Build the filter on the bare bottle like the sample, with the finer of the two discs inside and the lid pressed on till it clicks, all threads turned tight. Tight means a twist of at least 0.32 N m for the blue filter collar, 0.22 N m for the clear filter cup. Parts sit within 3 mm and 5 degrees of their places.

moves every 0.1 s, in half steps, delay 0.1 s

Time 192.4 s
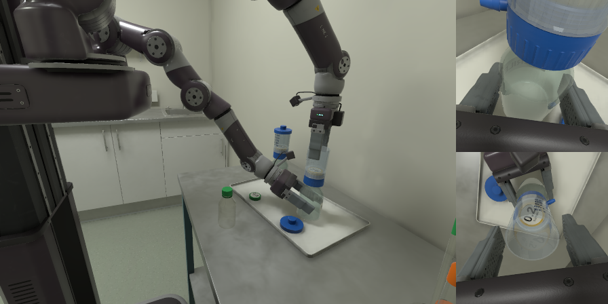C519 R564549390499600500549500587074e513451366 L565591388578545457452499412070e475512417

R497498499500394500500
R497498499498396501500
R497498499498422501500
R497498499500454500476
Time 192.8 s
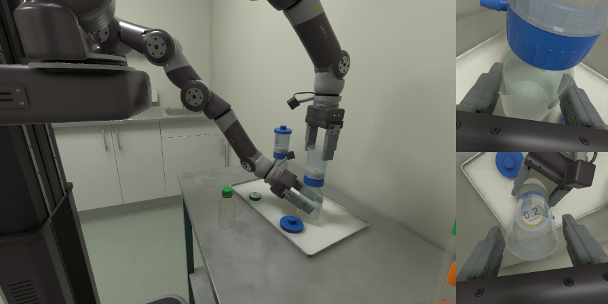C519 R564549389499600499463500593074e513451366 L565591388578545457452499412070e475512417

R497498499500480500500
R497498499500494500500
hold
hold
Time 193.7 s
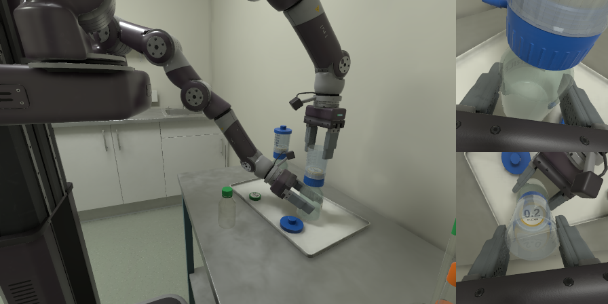C519 R564549389499600499477500597058e513451366 L565591388578545457452499412070e475512417

R497502499502596499500
R497502499500598500500
R497502499500598500500
R497502499499596498500
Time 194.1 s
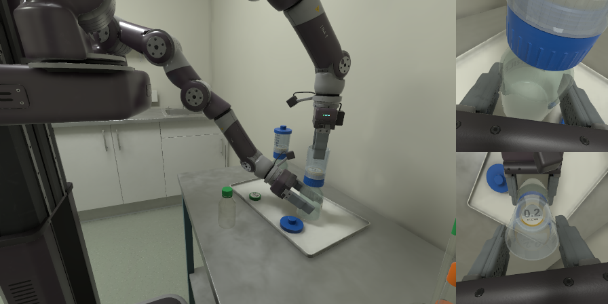C519 R564549390499600500548501588058e513451366 L565591388578545457452499412070e475512417

R497502499499596498500
R497502499502598499500
R497502499502590499500
R497502499500574500500
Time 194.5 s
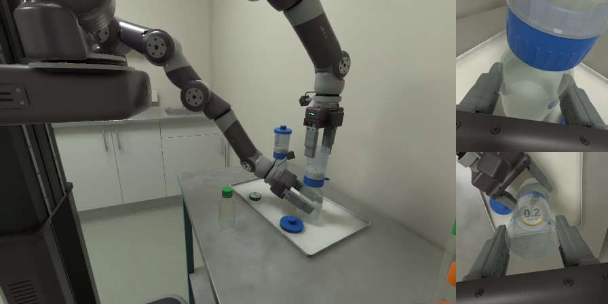C519 R564550390499600500594501534058e513451366 L565591388578545457452500412070e475512417

R497502499500564500500
R497502499501560497500
R497502499501550497500
R497502499500526500500
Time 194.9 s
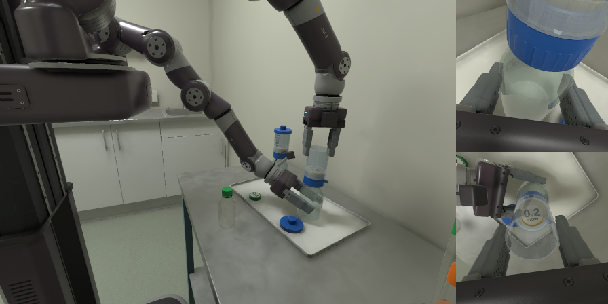C519 R564550390499600500600501492058e513451366 L565591388578545456451500413070e475512417

R494502499500510500500
hold
hold
R496502501501508502500
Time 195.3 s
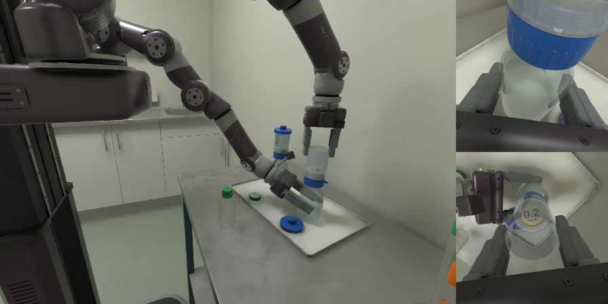C519 R564550390500600500598500481058e513450366 L565591388578545456451500413070e475512417

R497502499501522502500
R496502501501526502500
R494502499500516500500
hold
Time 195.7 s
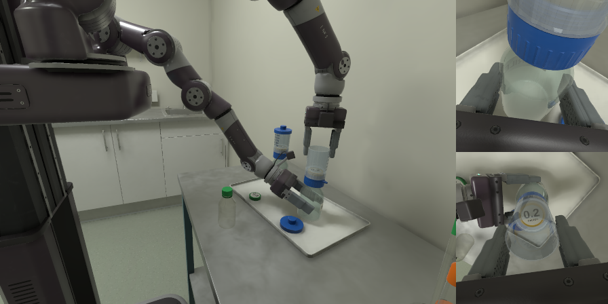C519 R564550390500600500596500471058e513450366 L565591388577545456451499413070e475512417

hold
R496502501 L498498501500496500500
hold
hold
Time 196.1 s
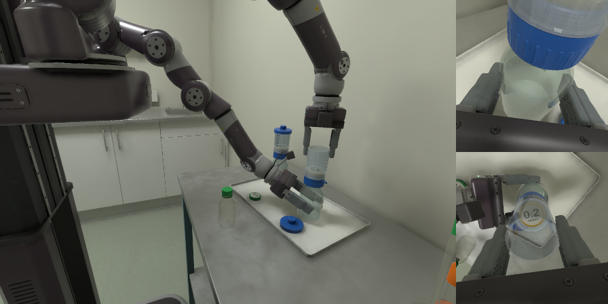C519 R564550390500600500595500470058e513450366 L565591388578545456451499413070e475512417

R497498499500500500500
hold
hold
hold
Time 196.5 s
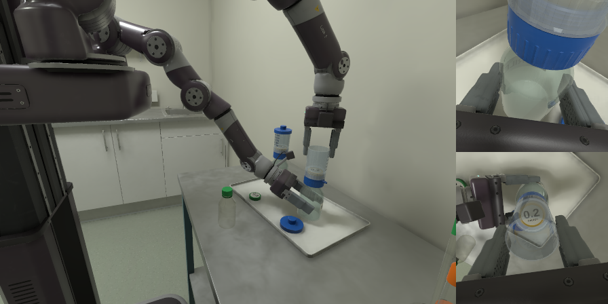C519 R564550390500600501596500471058e513450366 L565591388578545457451499413070e475512417

R496498501500502500522 L500498500500498500520
hold
hold
hold
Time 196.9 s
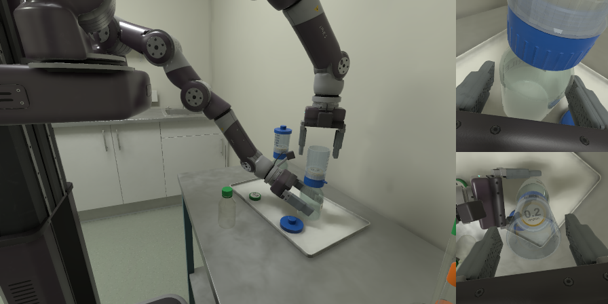C519 R564550390500600501595500470080e513450366 L565591388578545457452499412090e475512417

R500492500 L492496503
R500474500500504500500 L477488513
R497458499502504499500 L460478524501498502500
R492450496503502498500 L440466532505496511500
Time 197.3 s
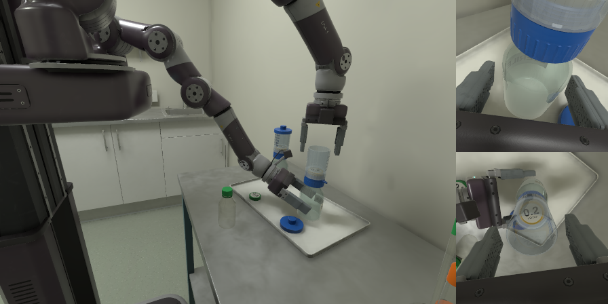C519 R564545390500600501595500468080e512447365 L561589391578546458453499412090e475506418

R485454488507504496500 L425458539508494519500
R473474477508506495500 L423450543510492527500
R461502466512506492500 L424446545514490532500
R453530461519508490500 L431442548514488532500
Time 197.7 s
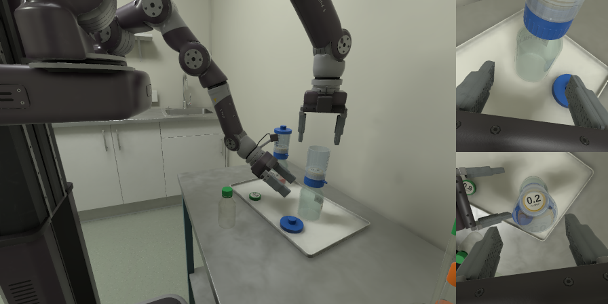C519 R559540385505600508594498465080e508436360 L545579400571563467459498409090e474479420

R449552462524512489500 L436440549514488529500
R452568467526514488500 L445444543512490526500
R462576475527514487500 L456452536508492519500
R472586483527514487500 L470466527505496511500
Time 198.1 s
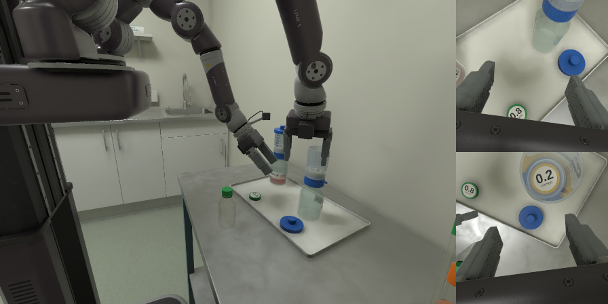C519 R549555378516595526589498455080e505441352 L533566409560577478466499406090e469458422

R481590493527512487464 L480478518504498507500
R491590504526510488500 L491488508
R497584509522510490500
R501572509519508492500
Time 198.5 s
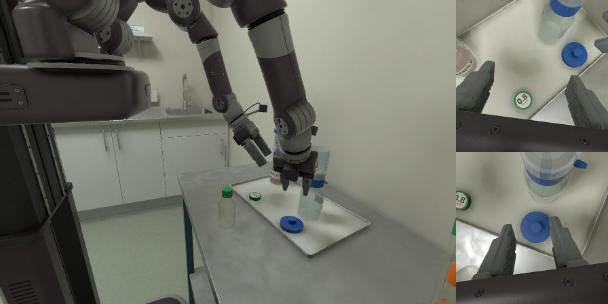C519 R547575377526588540585500447044e497465346 L530563412558579480467500406090e468454423

R503556508513504494500e501566494
R502538506508502495500
R501522504
R498508504
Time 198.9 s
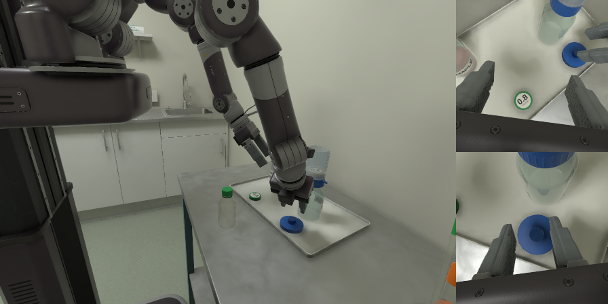C519 R548585378529584545583501445044e497476344 L530564412558579480467500406090e468454423

R498502504502500499500
hold
hold
hold
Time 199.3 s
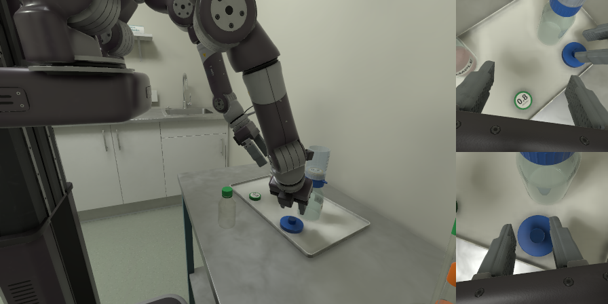C519 R548586378529584546583501445044e497477344 L530564412558579480467500406090e468454423

R500514500
R502532499499498498500
R502536499
R500530500
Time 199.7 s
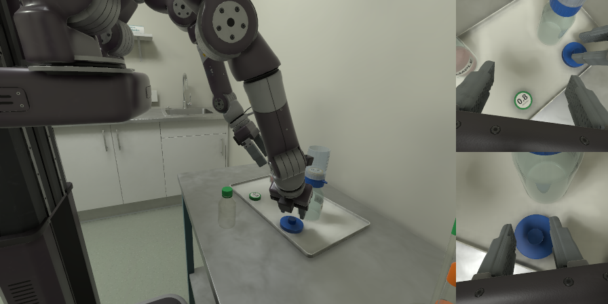C519 R548591378529584546584500446044e498483344 L530564412558579480467500406090e468454423

R497518499
R497508499
hold
hold
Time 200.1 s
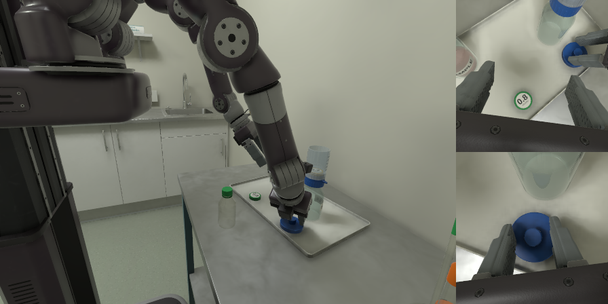C519 R548594378529584546584500446044e498485344 L530564412558579480467500406090e468454423

R498498501500500500466
hold
hold
hold
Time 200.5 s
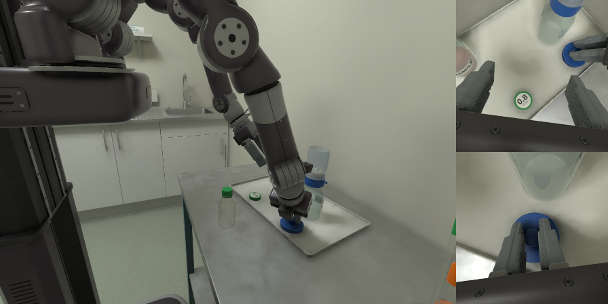C519 R549594378529584546584500446020e498485345 L530564412558579480467500406090e468454423

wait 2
R497478499
R499454498
R502430496498498501500
R507412493
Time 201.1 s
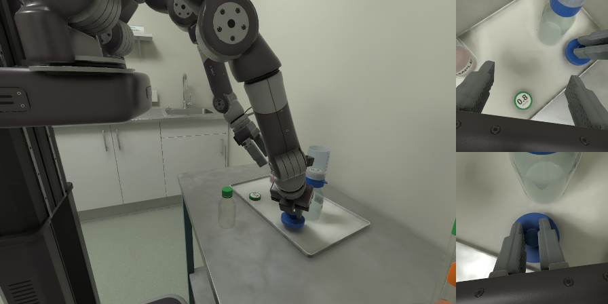C519 R549586377529584545584500446020e498477344 L530564412558579480467500406090e468454423

R515400490500496500500
R521398489 L497498499
R527398487500496500500
R530400487
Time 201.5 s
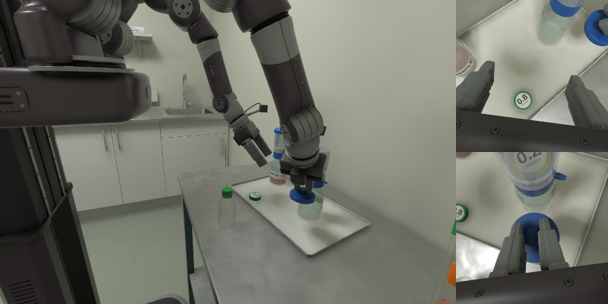C519 R553566375529584546585500448020e498462343 L530564411558579480467500406090e468454423

R532400491498496501500
R532400491
R526412492
R523424495501498502500
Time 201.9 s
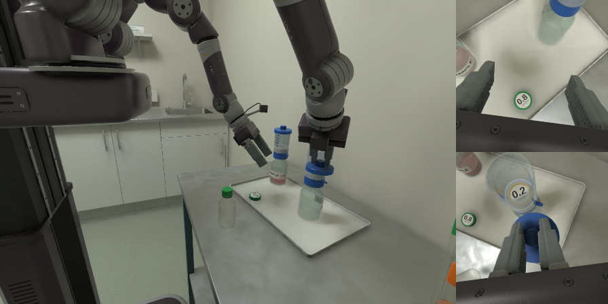C519 R560543373528584546586499449020e500441340 L530564411558579480467500406090e468455423

R516446495
R509464496
R504480499
hold
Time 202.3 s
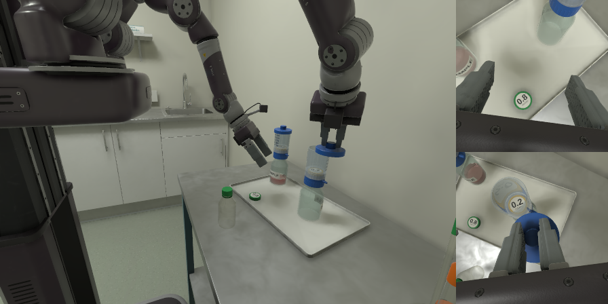C519 R563535372527584547587500450020e501435340 L530564411558579480467500406090e468454423

hold
hold
R499496520
R502494539
R504494557499500498500
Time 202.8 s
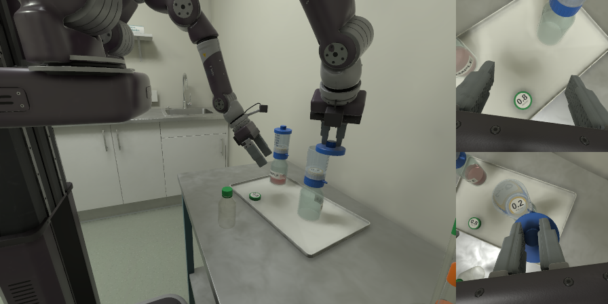C519 R564534375527584547587500450020e501435342 L530564411558579480467500406090e468454423

R504496569
R503502567
R502512554
R501524531
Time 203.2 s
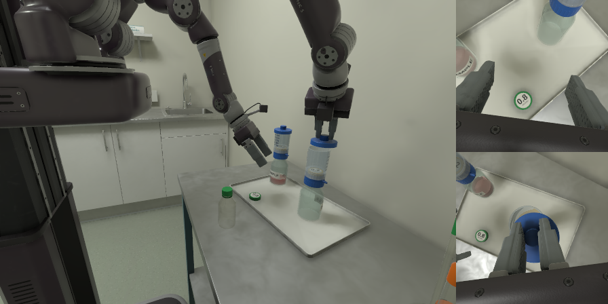C519 R565535389527585546587500450020e502438350 L530564412558579480467500406090e468454423

R499534513
R498532504
R497524499
R493520497
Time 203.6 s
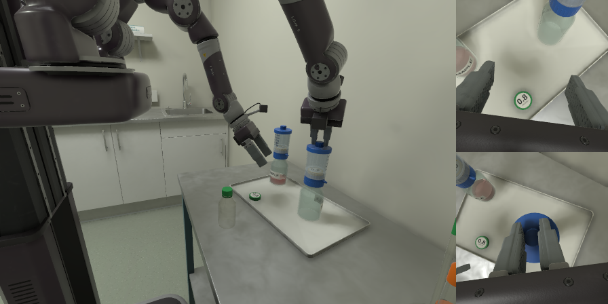C519 R566541392527584547587499450021e504442351 L530564411558579480467500406090e468454423

R494524499
R497526502
hold
R496520501
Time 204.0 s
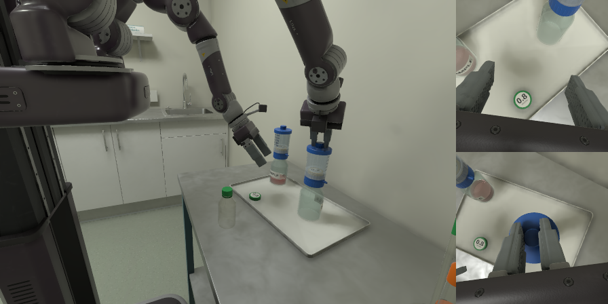C519 R565542391528584547587499450021e504444351 L530563411558579480467500406090e468455423

hold
R496518501
R496508501
R496496501497500502524
R496494501498500501500
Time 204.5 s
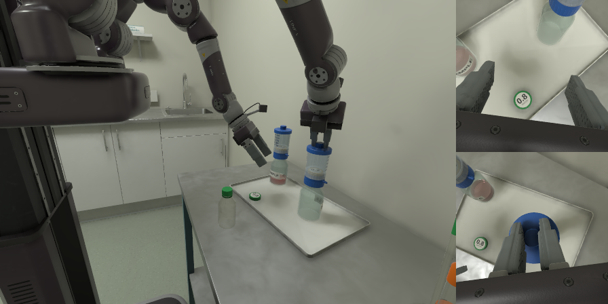C519 R565542391527584547587499450021e504443351 L530564411558579480467500406090e468455423

hold
hold
R496492498
R491480489
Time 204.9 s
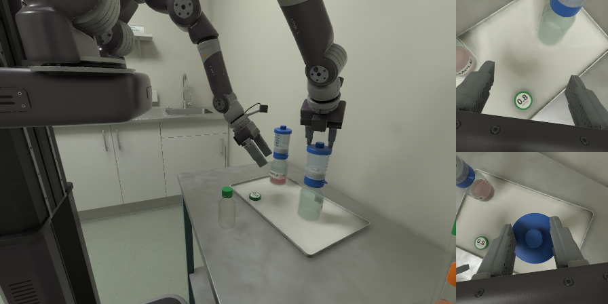C519 R565541391527584546587500450045e504442351 L530564411558579480467500406090e468454423

R481466479
R460460461
R442460447501500502515
R436460446
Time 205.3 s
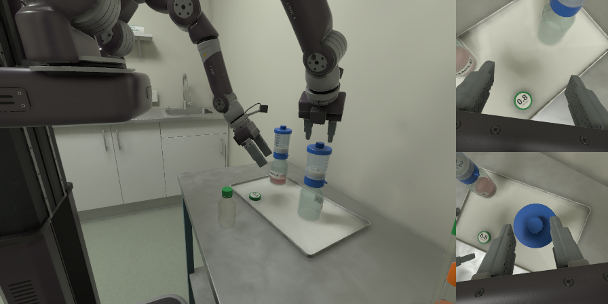C519 R559534385528584546587499450045e496433345 L531564412558579480467500406090e468454423

R442466455
R458478468
R472488480
R485496491
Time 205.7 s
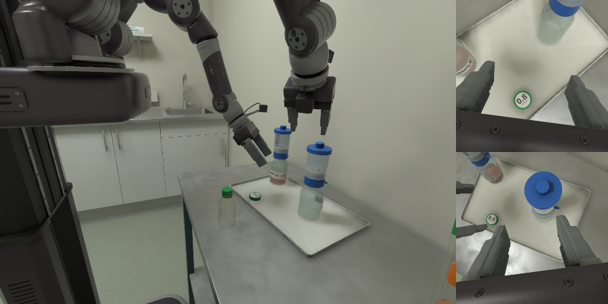C519 R549528376528584547587500450060e488426341 L530563411558579480467500406090e468455423

R493498500498500501500
hold
R497498499
hold
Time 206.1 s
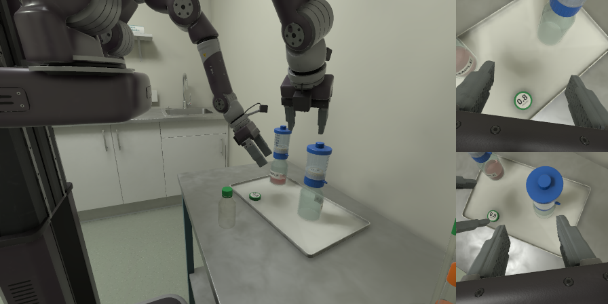C519 R548528376527584546587500450060e488426341 L530564411558579480467500406090e468454423

hold
hold
hold
hold
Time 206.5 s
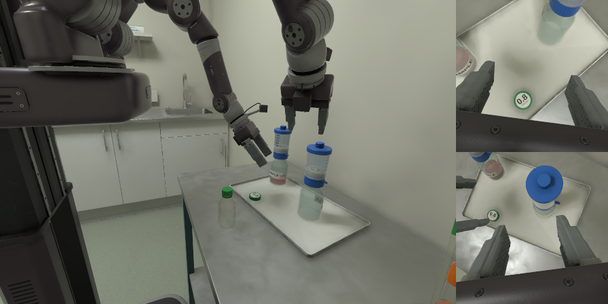C519 R548528375527584546587500450060e488426341 L530564411558579480467500406090e468454423

hold
hold
hold
hold
